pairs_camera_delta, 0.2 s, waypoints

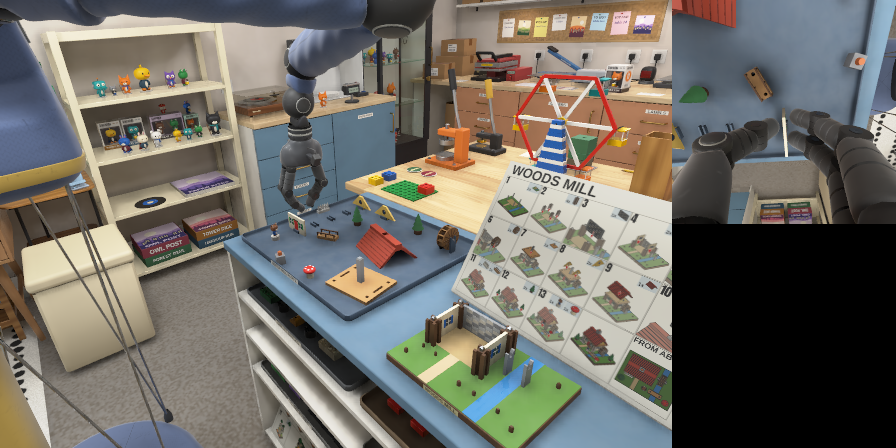R -86 -61 1140, 2 87 49, -87 25 -42, 11, tips 0 -17 176, 15 16 178, -15 16 178. Camera 544, -7 -90 -43

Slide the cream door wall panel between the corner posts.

position x=-25 y=-12 z=+36 rotation rx=+0.3 ry=-1.0 rz=-0.3 thumb thumb_x=+0 thumb_y=+1 thumb_z=+0 index index_x=+0 index_y=-1 index_z=+0 middle middle_x=+0 middle_y=-1 middle_z=+0
